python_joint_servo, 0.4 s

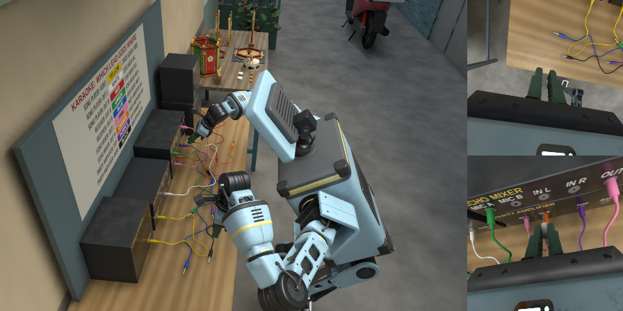R joints 141 63 -106 109 67 -60 53, 618 -337 925, 63 2 -78, 2 -100 0, 11. L joints 145 70 -73 124 107 -109 58, 405 326 1058, 24 0 -97, 1 -100 0, 12. Torso joints 321. Base. Camera 312 1086 1934, 5 -80 -60, -99 -10 4
right.servo_j([2.453, 1.101, -1.858, 1.908, 1.176, -1.050, 0.920])
right.gripper.move(0.011)
left.servo_j([2.525, 1.214, -1.274, 2.163, 1.865, -1.897, 1.010])
left.gripper.move(0.012)
torso.move(0.321)
base.move(0.000, 0.000, 0.000)

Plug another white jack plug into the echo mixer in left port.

right.servo_j([2.439, 1.039, -1.868, 1.779, 1.211, -1.008, 0.866])
right.gripper.move(0.000)
left.servo_j([2.521, 1.216, -1.276, 2.165, 1.862, -1.893, 1.009])
torso.move(0.322)
